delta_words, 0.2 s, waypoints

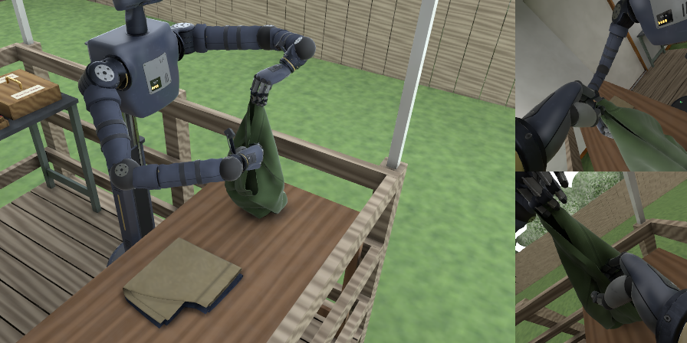R -30 890 1352, -30 40 86, 95 0 33, 30, tips 15 24 124, 21 70 125, 4 69 125, -12 70 122, -28 72 109. L 16 730 1396, -26 95 -16, 81 31 50, 0, tips 17 -56 118, 24 -60 126, 4 -55 124, -13 -51 121, -28 -53 110. Base. Camera 1224, 1 59 81, 100 -2 0

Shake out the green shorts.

R up 12 away 2 tipaway 0 open 1t500500500i500500500m500501500r500501500l500501500 L up 1 tipaway 0t504477483i495526488m502510495r500500500l500500500 B500500500
